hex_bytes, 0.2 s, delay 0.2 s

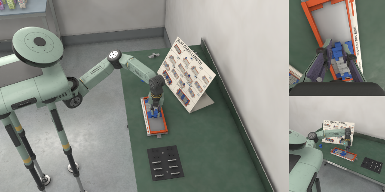R 60 1400 1179, 0 100 -2, -99 0 12, 23. Base. Camera 2349, 0 73 68, 100 1 0

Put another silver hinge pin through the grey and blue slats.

8F374680F7D0856C89D50800800800
